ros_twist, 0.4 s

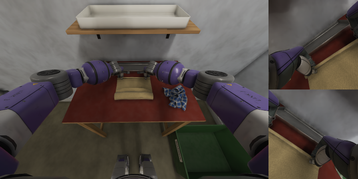R 617 -94 18, 3 0 -100, 100 0 3, 0, tips 13 36 125, 19 50 125, 4 48 125, -13 47 121. L 616 102 19, 2 -1 -100, -100 0 -2, 0, tips 14 -38 125, 20 -51 126, 3 -49 125, -12 -47 121. Base. Head 0 54. Camera 98 0 567, 58 0 -81, 0 -100 0

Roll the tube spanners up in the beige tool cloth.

right_twist: {linear: {x: -0.033, y: 0.001, z: 0.078}, angular: {x: 0.01, y: -0.13, z: 0.00}}
right_gripper: {position: 0.000}
right_thumb: {thumb_x: 0.000, thumb_y: 0.000, thumb_z: 0.000}
right_index: {index_x: 0.000, index_y: 0.000, index_z: 0.000}
right_middle: {middle_x: 0.000, middle_y: 0.000, middle_z: 0.000}
right_ring: {ring_x: 0.000, ring_y: 0.000, ring_z: 0.000}
left_twist: {linear: {x: -0.029, y: 0.000, z: 0.080}, angular: {x: 0.01, y: -0.14, z: 0.00}}
left_gripper: {position: 0.000}
left_thumb: {thumb_x: 0.000, thumb_y: 0.000, thumb_z: 0.000}
left_index: {index_x: 0.000, index_y: 0.000, index_z: 0.000}
left_middle: {middle_x: 0.000, middle_y: 0.000, middle_z: 0.000}
left_ring: {ring_x: 0.000, ring_y: 0.000, ring_z: 0.000}
cmd_vel: {linear: {x: 0.000, y: 0.000}, angular: {z: 0.000}}
head: {pan: 0.00, tilt: 0.00}
